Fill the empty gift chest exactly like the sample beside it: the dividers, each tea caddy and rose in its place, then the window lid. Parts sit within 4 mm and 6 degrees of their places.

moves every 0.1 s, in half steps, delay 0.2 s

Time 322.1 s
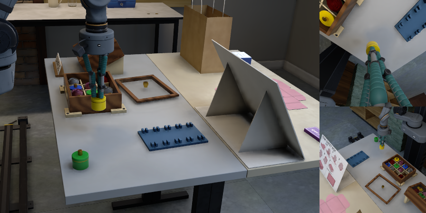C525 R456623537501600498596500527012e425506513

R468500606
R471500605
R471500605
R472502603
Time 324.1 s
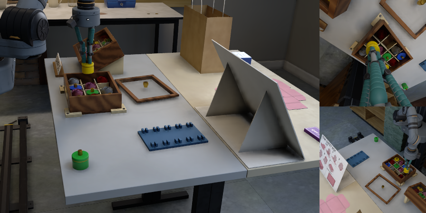C525 R436624613501600500596499526012e423519565

R501524498
R500532500
R500536500
R500538500
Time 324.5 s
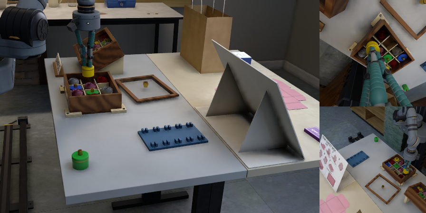C525 R436629612501600499596499526012e424521566

R500538500
R500536500
R500534500
R500530500
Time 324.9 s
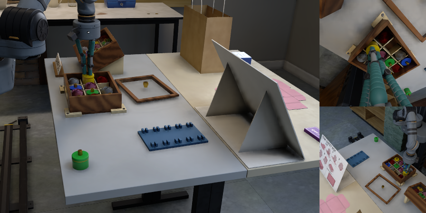C525 R436637613501600499596499527012e424526569

R500524500
R500514500
hold
hold
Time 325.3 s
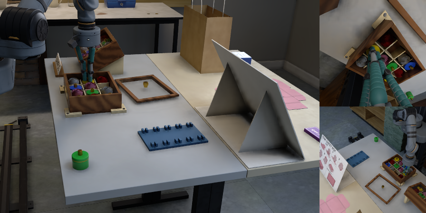C525 R436642613501600500596499527012e425529571

R501504498499500502510
R501504498500500500507
R500502500500500500500
hold
hold
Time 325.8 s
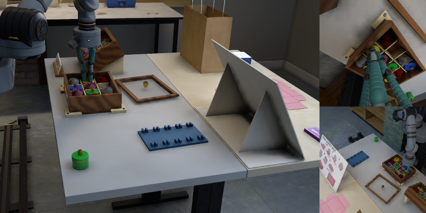C525 R436642613501600500596499527019e425529571

hold
R500482500
R501462498
R502448490
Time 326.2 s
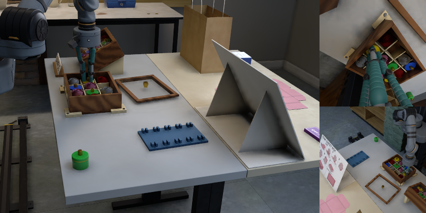C525 R436641613500600500596500527019e425528571

R503444473500500500508
R506458444
R509478417
R512494401
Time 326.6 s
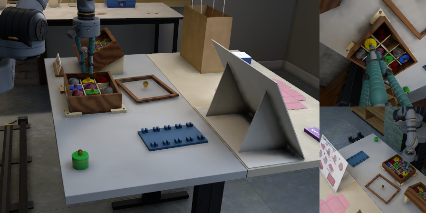C525 R437630606501600500596499527023e424520562

R513504397e499482426
R513508397
R513508397
R513506397
